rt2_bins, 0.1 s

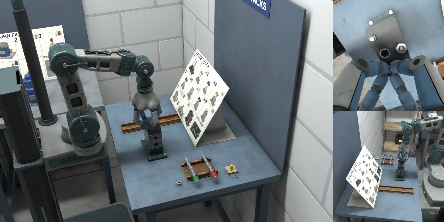R 327 -168 157, 0 0 -100, 28 -96 0, 11, tips 0 -13 156, 17 0 156, 0 17 157, -15 0 157. Base. Camera 2 -1466 1080, 25 80 -54, 94 -33 -5

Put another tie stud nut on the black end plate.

0 128 128 128 128 128 86 255 128 128 128 128 128 128 128 128 128 128 128 128 128 128 128
